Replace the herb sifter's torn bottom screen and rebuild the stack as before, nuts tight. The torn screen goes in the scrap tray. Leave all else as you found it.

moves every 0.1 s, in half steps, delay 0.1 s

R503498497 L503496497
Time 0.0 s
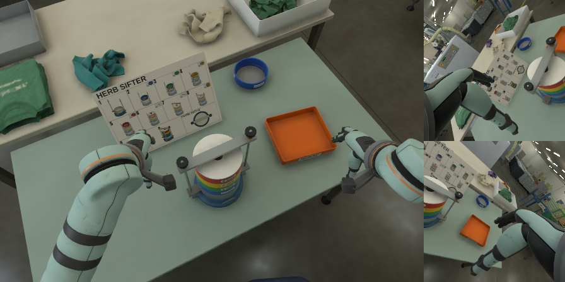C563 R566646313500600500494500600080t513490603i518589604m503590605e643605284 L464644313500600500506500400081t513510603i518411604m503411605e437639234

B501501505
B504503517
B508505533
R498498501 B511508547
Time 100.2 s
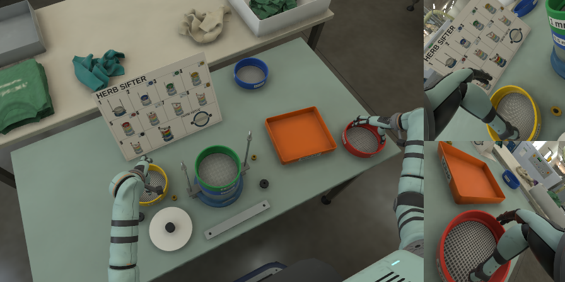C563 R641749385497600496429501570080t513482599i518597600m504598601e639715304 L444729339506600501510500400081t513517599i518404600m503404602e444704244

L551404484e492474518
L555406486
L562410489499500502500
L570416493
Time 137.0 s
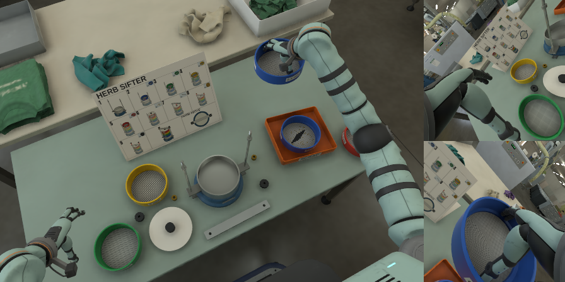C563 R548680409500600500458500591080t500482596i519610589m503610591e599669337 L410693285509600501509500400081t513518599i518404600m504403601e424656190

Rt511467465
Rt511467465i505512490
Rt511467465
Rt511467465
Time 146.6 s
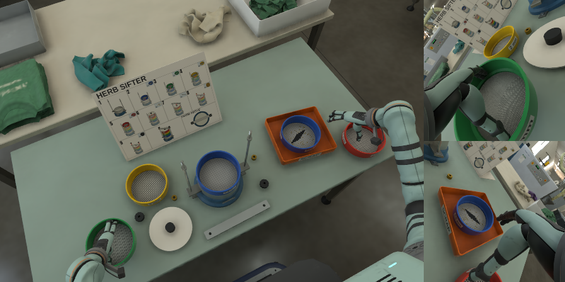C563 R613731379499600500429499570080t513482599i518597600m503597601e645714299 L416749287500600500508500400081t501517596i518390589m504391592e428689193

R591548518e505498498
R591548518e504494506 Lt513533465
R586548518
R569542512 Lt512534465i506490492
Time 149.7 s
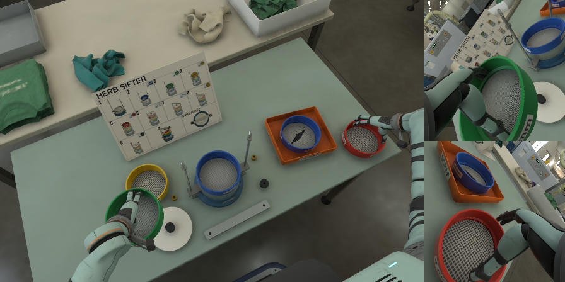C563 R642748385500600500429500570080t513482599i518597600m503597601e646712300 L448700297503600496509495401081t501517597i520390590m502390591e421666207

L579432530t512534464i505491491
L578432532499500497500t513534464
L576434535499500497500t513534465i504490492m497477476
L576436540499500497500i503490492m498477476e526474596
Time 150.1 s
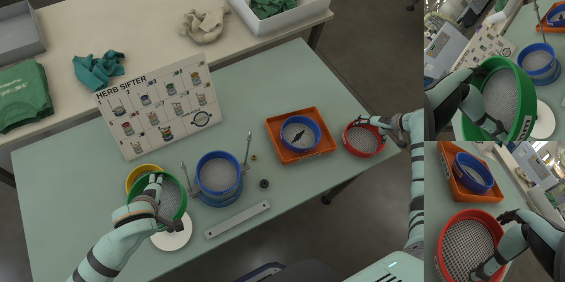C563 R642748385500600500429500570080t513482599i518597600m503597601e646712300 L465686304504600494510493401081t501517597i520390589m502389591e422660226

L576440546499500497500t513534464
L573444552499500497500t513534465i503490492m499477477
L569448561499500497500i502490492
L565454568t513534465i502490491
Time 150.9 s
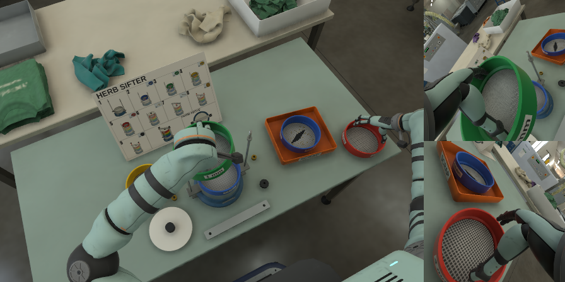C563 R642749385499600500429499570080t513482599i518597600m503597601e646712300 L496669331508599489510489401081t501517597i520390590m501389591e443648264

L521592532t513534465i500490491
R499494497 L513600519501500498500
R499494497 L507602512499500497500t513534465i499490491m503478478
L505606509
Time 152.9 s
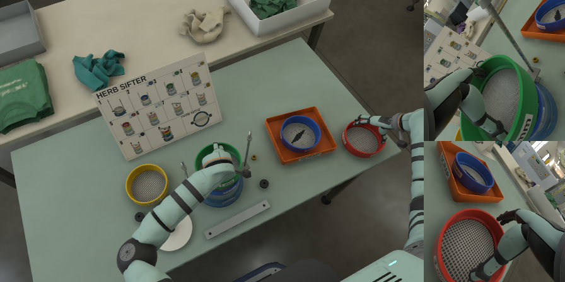C563 R642748385499600500429499570080t513482599i518597600m503597601e647712300 L502724342496599488509489401081t500518596i517389589m504390592e453681270

L497516496t513533465
L497516496t513533465i501493494m500478479
L498512499502500501500t513533465
L499508502t513533465i502493495m500478479
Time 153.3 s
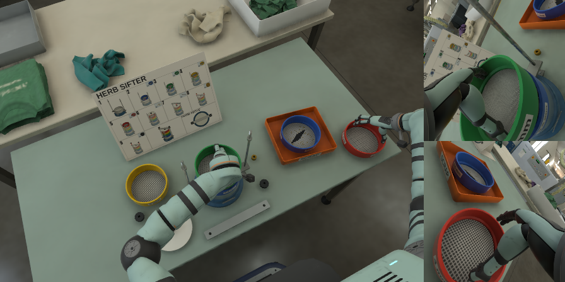C563 R642748385499600500429499570080t513482599i518597600m503597601e647712300 L501727342489599489508490401081t500518596i517389589m504390592e454683270

L499504502506500501500t513533465m499478479
L500506500511498501500t513533465
L498510495515498500500t513533465i503494494
L499508493515500500500t513533465
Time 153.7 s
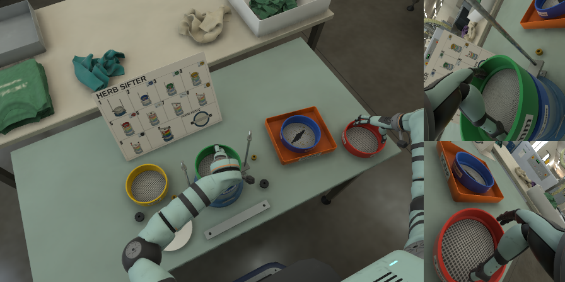C563 R642748385499600500429499570080t513482599i518597600m503597601e647712300 L501729343488599494509495401081t501518596i516390590m504390592e454684270

Lm499477478
Lt513532465i503494494
Lt513532466i503494495
Li504494495m498477478
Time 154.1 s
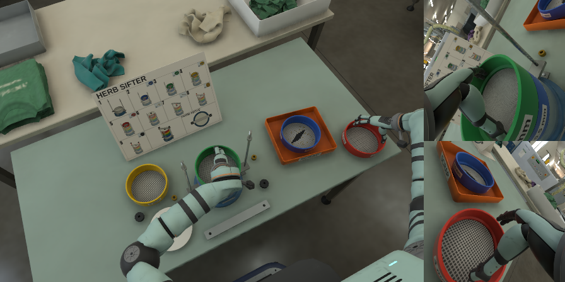C563 R642748385499600500429499570080t513482599i518597600m503597601e646712300 L501731343488599501509502400081t500519596i517390589m504390592e453687268

L499498497t513532466
Lt512524484i502499501m499489492
L498498499t512508499i501508507m499503504
L496498500t510501502i501512510m499510508
L496500500t507499501i500513509m499510507
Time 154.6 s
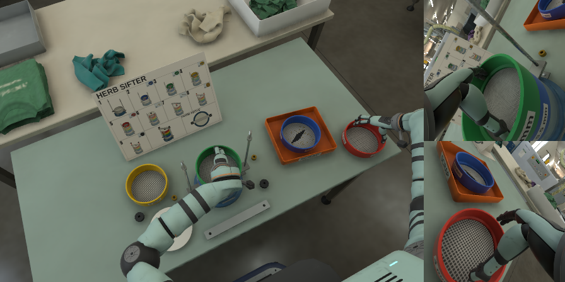C563 R642748385499600500429499570080t513482599i518597600m503597601e646712300 L501730343488599502509503400081t507520598i518393592m504393594e453687268

L495500502t504488505i499509504m500506501
L495496502t503466508i499522506m500513502
L496496500t505448504i499533505m500518502
Lt500512495i500497501m500500503
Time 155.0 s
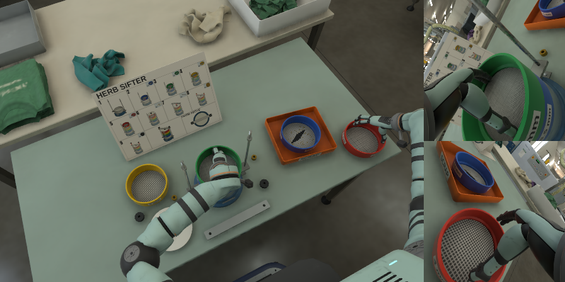C563 R642749386499600500429499570080t513482599i518597600m503597601e646712300 L500731344488599500509502400081t513510603i517407600m503403598e453686268

Lt499519495i501488499m500492500
L498500499t499536491i501479496m500490500
Lt500517494
Lt500506497
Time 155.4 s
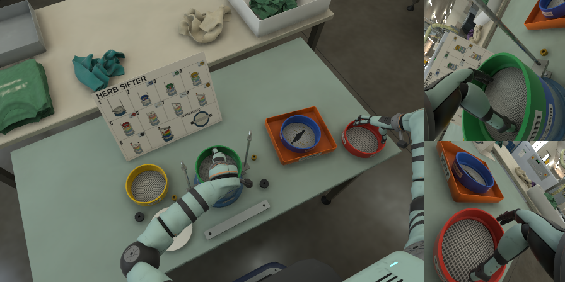C563 R642748385499600500429499570080t513482599i518597600m503597601e646712300 L500731344488599500509501400081t513513601i518407602m503403601e453686268

Li500499499
L498496495t500498501
L496496494t501499501
Lt500500501
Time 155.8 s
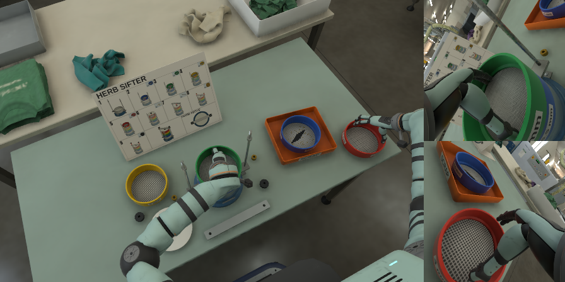C563 R642748385499600500429499570080t513482599i518597600m503597601e647712300 L500731344488599500509502400081t513518599i518404600m503403601e453686268

hold
hold
hold
L499478497
L499456497
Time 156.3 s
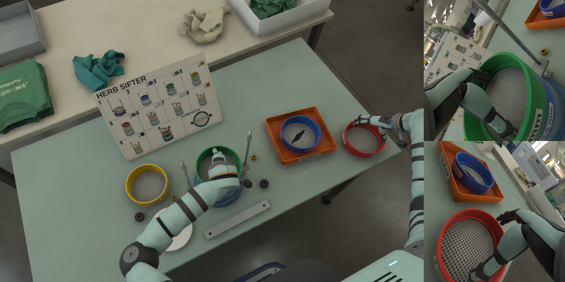C563 R642748385499600500429499570080t513482599i518597600m503597601e646712300 L500730343488599500509501400081t513519600i518404600m503403601e452685268

L499442497
L497436496
L489420495
L477408492499500497500
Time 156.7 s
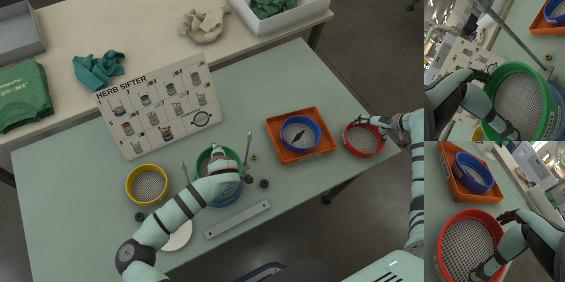C563 R642748385499600500429499570080t513482599i518597600m503597601e647712300 L500719343488599501509502400081t513519600i518404600m503403601e451681269

L457410484500498496500
L438422478
L418442473499500497500
L405462471498500495500
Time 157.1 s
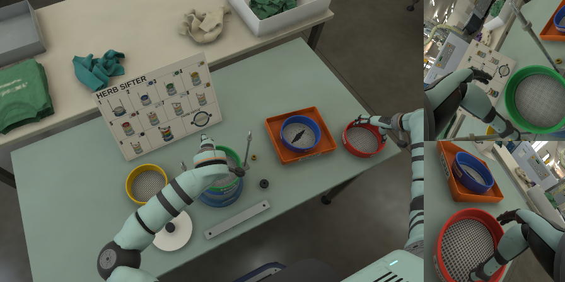C563 R642748385499600500429499570080t513482599i518597600m503597601e647712300 L491701341490599501510502400081t513519600i518404600m503403601e444670265

L401482471
L400500473499500497500
L402520479
L407540486499500497500
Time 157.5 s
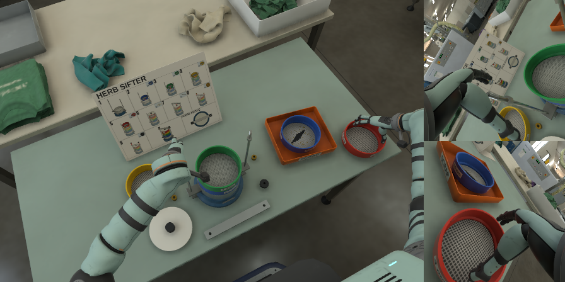C563 R642748385499600500429499570080t513482599i518597600m503597601e646712300 L467697334493600500509501400081t513519600i518404600m503403601e431670248

L418558495
L428572502501500498500
L439582507502500496500
L450588512
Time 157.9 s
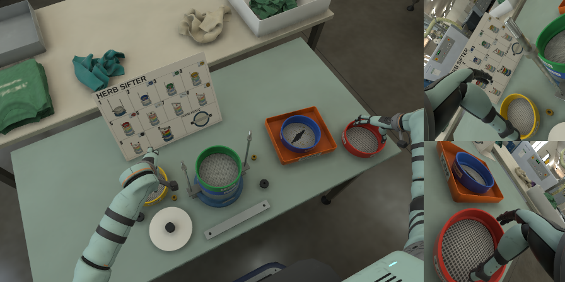C563 R642748385499600500429499570080t513482599i518597600m503597601e646712300 L451709334495600500509500400081t513519600i518404600m503403601e429676242

L457592515501500498500
L459592516502498496500
L462592515502498496500
L465592514501500498500
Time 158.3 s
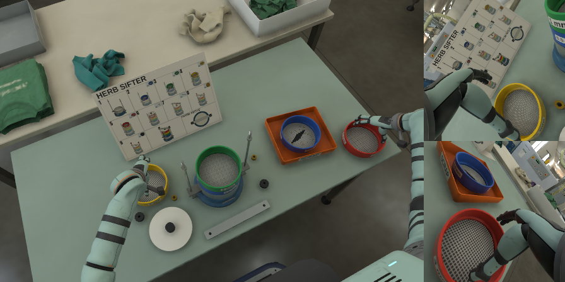C563 R642748385499600500429499570080t513482599i518597600m503597601e646712300 L441730338498600500509500400081t513519600i518404600m503403601e432686241

L473576510
L484554506501500498500
L494528504
hold
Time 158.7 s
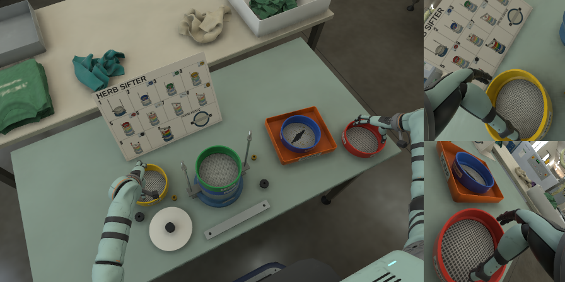C563 R642748385499600500429499570080t513482599i518597600m503597601e647712300 L434747340500600499509499400081t513519600i518404600m503403601e436693244

hold
hold
hold
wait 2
L500498500
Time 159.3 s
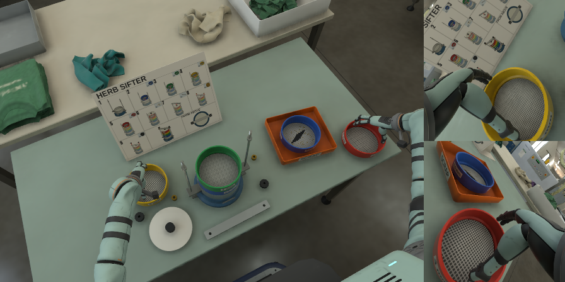C563 R642748385499600500429499570080t513482599i518597600m503597601e646712300 L434748341500600500509500400081t513519600i518404600m503403601e437694245

hold
hold
hold
L501512498
L503528499
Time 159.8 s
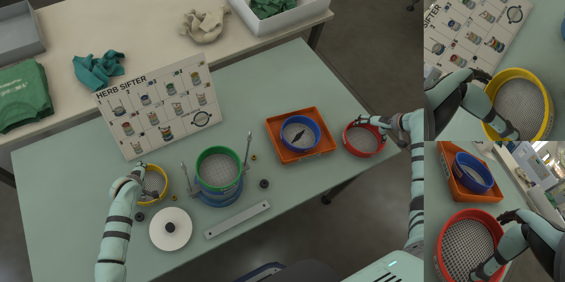C563 R642748385499600500429499570080t513482599i518597600m503597601e646712300 L434748341500600500509500400081t513519600i518404600m503403601e437694245

L503536499
L503538499
L502536496
L502528496
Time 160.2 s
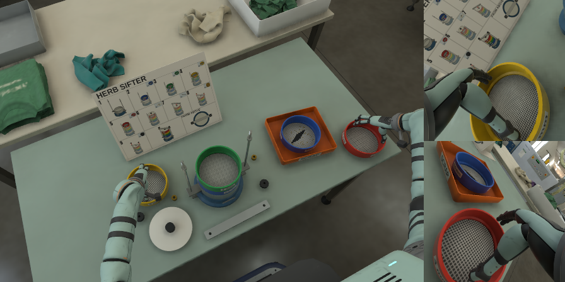C563 R642748385499600500429499570080t513482599i518597600m503597601e646712300 L435756341500600500509500400081t513519600i518404600m503403601e440697246

L499514497
hold
hold
hold
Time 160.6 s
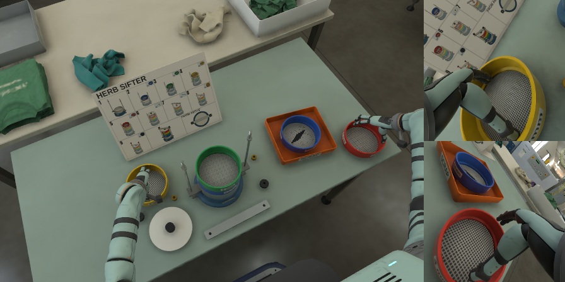C563 R642748385499600500429499570080t513482599i518597600m503597601e647712300 L435761341500600500509500400081t513519600i518404600m503403601e442699247

Lt500502498i500497498m500497498
L499498497500502500500t500508494i500491494m500491494
Lt497512490i500487490m500487490
Lt500510492
Lt501509492m500490492
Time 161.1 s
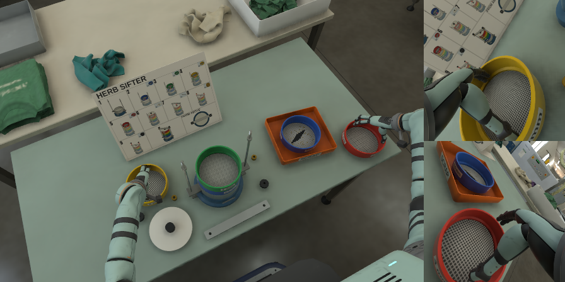C563 R642748385499600500429499570080t513482599i518597600m503597601e646712300 L435761341500600500508500400081t511523596i518394593m504399597e442699247

Lt503511490i500496497m500488492
Lt503513487i500496497m500487491
L502490496t502515486i500496497m500485491
L502474496t502517485i500495497m499484491
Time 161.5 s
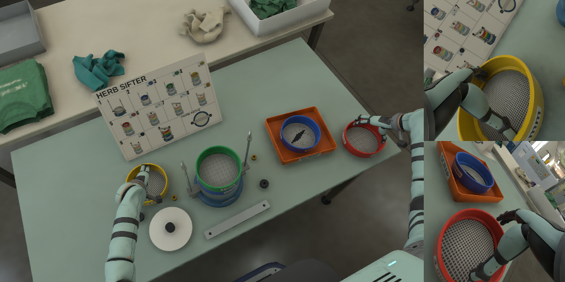C563 R642748385499600500429499570080t513482599i518597600m503597601e647712300 L435761341500600500509500400081t512521596i518392591m504397594e442699247

L499454497502498501500t502519484i500495497m499483490
L499442497t502520481i500495496m499482488
L501444498t502522480m499481488
L499464497t503523478i500494495m498480486
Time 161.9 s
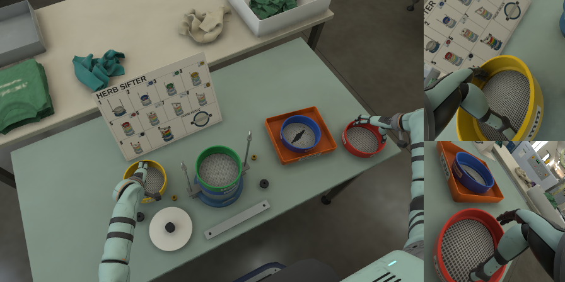C563 R642748385499600500429499570080t513482599i518597600m503597601e647712300 L435751341499600500509500400081t512521595i518392591m504396594e439696245

Lt504525476m498479485
Lt505526474i500493495m498479484
L501496498t505527472m498478483
Lt505529470m498477482
L501492498t506529468i500492494m498476481
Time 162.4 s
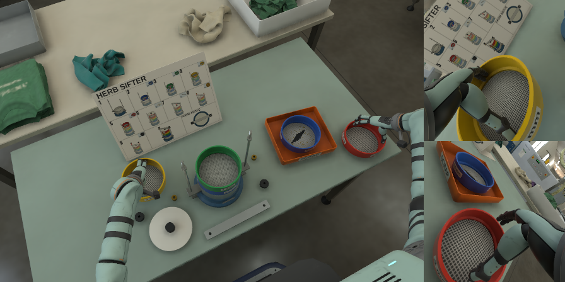C563 R642748385499600500429499570080t513482599i518597600m503597601e647712300 L435749341500600500509500400081t511521596i518392591m504396595e437694245

L501474498498500499500m498475479
L501450498t508529467i500491493m498474479
L504424500499500497500t509530466m498473477
L509406504497500496500t509530466i501490492m499473477
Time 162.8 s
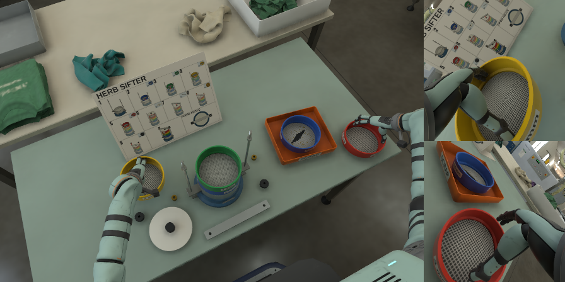C563 R642748385499600500429499570080t513482599i518597600m503597601e647712300 L435744341500600499510499400081t507521595i517392591m503395594e436692245

L514400509i502490492m499473476
L523400513497500496500t509530465i502490491m499472474
L535406521t509530466i503489491
L546412528496500498500
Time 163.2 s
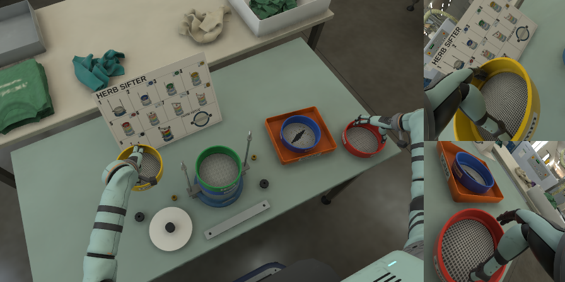C563 R642748385499600500429499570080t513482599i518597600m503597601e647712300 L438723344502600498510498400081t502520595i516392591m503393594e434683248

L559428534496500498500i504490491
L569442541497500496500t511532466i504490491m500474475
L576458544
L584472543499500497500t511532466i504490492
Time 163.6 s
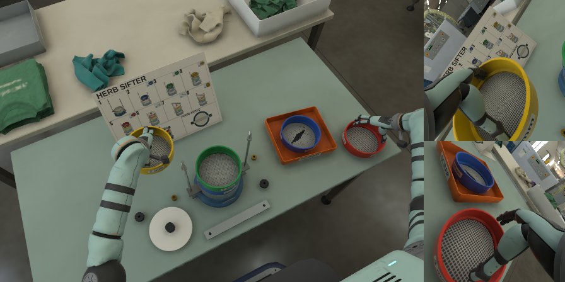C563 R642748385499600500429500570080t513482599i518597600m503597601e647712300 L451708352504600495510495401081t500518596i516391589m503392593e439675258

L590480533497500496500i504490492
L594484520t511532466
L596490498499500497500i504490492
L594496478499500497500t511533465i505490492
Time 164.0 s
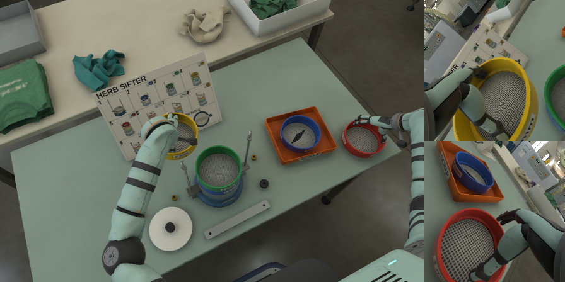C563 R642749386499600500429500570080t513482599i518597600m503597601e647712300 L471704360506600493510492401081t500518596i517390589m504391593e449671269

L584506457499500497500t511533465
L577512443497500496500t511533465m498475475
L573520437495500496500t511533465
L566528438t511533465
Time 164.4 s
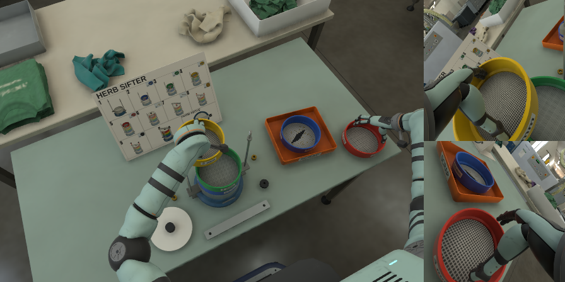C563 R642748385499600500429499570080t513482599i518597600m503597601e647712300 L491705352507599492510491401081t500518596i517390590m504391592e450673270

L548534454497500496500t511533465i505490491
L526534472t511533465m497475475
L511520485t511533465
Lt511533465
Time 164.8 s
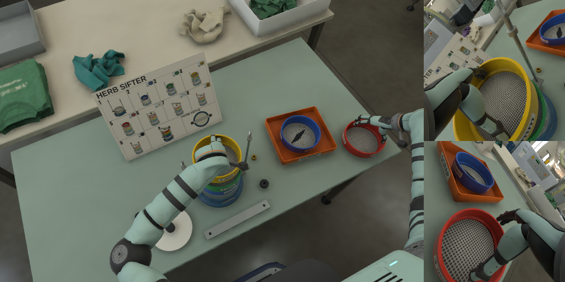C563 R642748385499600500429499570080t513482599i518597600m503597601e647712300 L502713343509599490510489401081t500518596i517390590m504391592e450678269

L499498497t511533465m497476475
Lt511533465i506490491
Lt511533465
R499498497 L499498497t511533465m496476476
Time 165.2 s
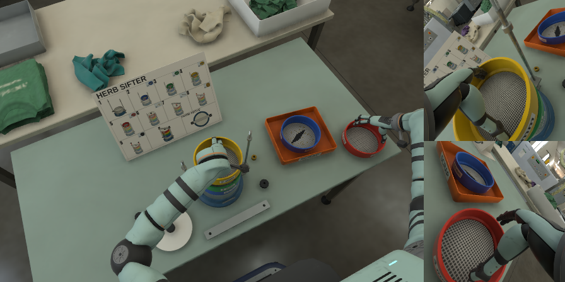C563 R642748385499600500429499570080t513482599i518597600m503597601e647712300 L502714342510599490510489401081t500518596i517390590m504390592e450679268

R496510494 L498508495496500498500t511533465
R494526493 L498518495494500499500t511533465
R496534494 L499516497t511533465
R497536496 L497510501502500501500t511533465
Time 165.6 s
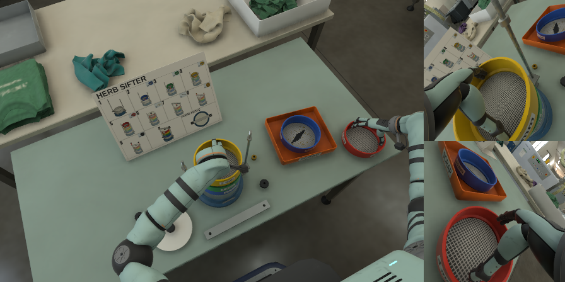C563 R642754385499600500429499570080t513482599i518597600m503597601e645713299 L502718342510599487510486401081t500518596i517390590m504390592e451680269

R499534497 L497506501504500500500t511533465
R499526497 L497504501506500501500t511533465m495477476
R499512497501500498500 L499506497513500501500t511533465i507490491
R500502496 L499510493517502501500t511533465
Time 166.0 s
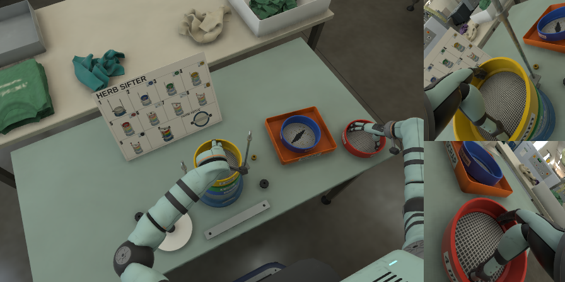C563 R642761385500600500429500570080t513482599i518597600m503597601e643714300 L502720343509599493510492401081t500518596i517390590m504391592e450683267

L499506493513502500500t511533465
L500500496504500500500t511533465
Lt511533465
Lt511533465
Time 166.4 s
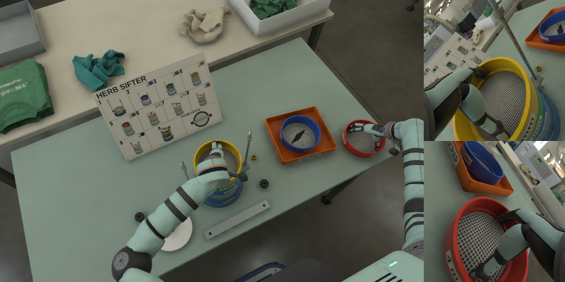C563 R642761384500600500429500570080t513482599i518597600m503597601e643715299 L502721342509600498509497400081t500518596i517390590m504391592e449685265

Rt500497499i500503498m500503498 Lt513525483i504497498m497488492
R498496499500502500500t499492495i500508494m500509494 L498498499t512509499i502507506m499503504
Rt499487490i500513490m500513490 L496500500t512502502i501512509m499510508
R499496497i500511491 L493502501t507500501i499512509m500510507
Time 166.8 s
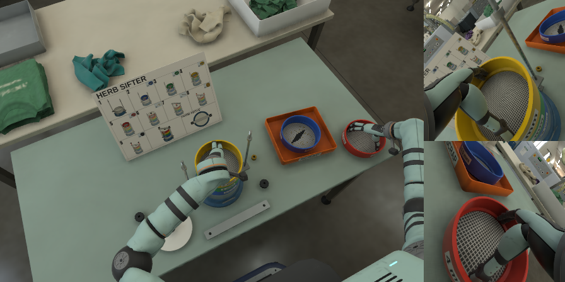C563 R642761385500600500429500571080t512478597i518601597m503601598e643715300 L502720343509600498509497400081t507519598i519392592m504394595e449685265

Rt501491491m500511492 L492502503t504488505i499510505m500506502
Rt502489490m500513492 L495498502t503465508i499522506m500513502
Rt502487488i500503497m499514491 L496496500t505447503i499533505m500518502
Rt502485487m499515491 Lt500512495i500497500m500499502
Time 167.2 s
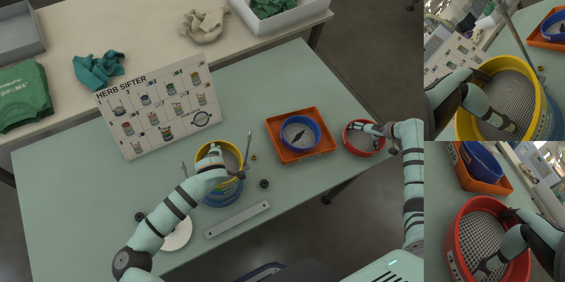C563 R642761385500600500429500571080t512479595i518608591m504602595e643715299 L501721344509600498509497400067t514493606i517418603m503410601e449685265

Rt502483485i500504497m499516489 Lt499519495i500490499m500493500
Rt502482484m499517489 Lt497539491i501479496
Rt503480482m499519487 Lt499517494m500496499
Rt503478480i500504497m499520486 Lt500507497
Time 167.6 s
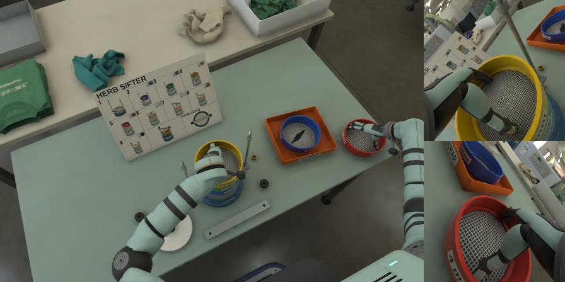C563 R642761385500600500429500571080t512479595i518608591m504603595e643715299 L501721344509600498509497400081t513515600i518406601m503404601e449685265

Rt503477479i500505497m498521486
R499490497t503476477m498522485 L499492497
R499472497t504474474i500505496m498523483 L499472497
R499454497t504473472i500505496m498523482 L499452497
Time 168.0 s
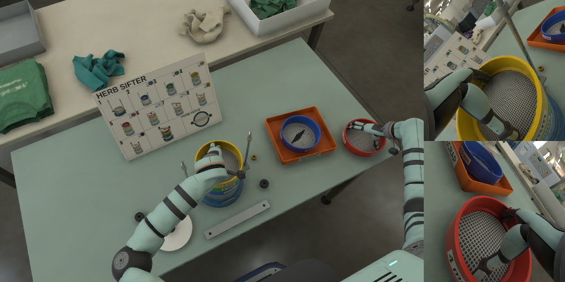C563 R642759385500600500429500571080t511479596i517609591m504604595e644714299 L501719344509600498509497400081t513518599i518403600m503403601e449683266

R499442497t505472470i500506496m498524481 L498444495
R499442497t505471468i500506496m498525480 L497446496
R499464497t506470467i501507495m498526478 L499464497
R499484497t508470466m498527477
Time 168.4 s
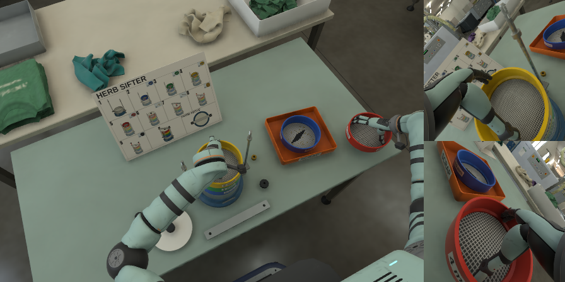C563 R642749385500600500429500571080t508479595i517608592m504604595e647713299 L500709344509600498509497400081t513518599i518403600m503403601e448678267

R499494497t508470466i502508494m498527476
Rt507470466i502508493m498528475
Rt507470466m498529474
Ri502509493
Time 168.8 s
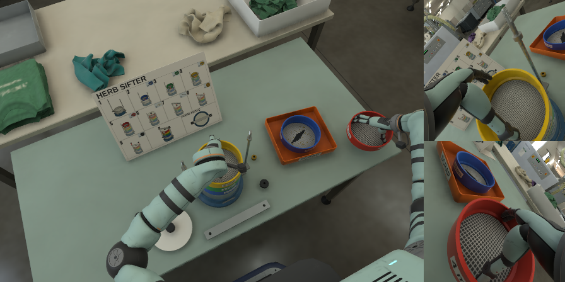C563 R642749385500600500429500571080t503479595i517608591m504605594e647712299 L501709344509600498509497400081t513518599i518403600m503403601e448678267

Rt509470466i503509493m498528474
Rt510469466
Rt511469466i504508493m498527474
R494490495 L498494490t500497502i500505503m500504502
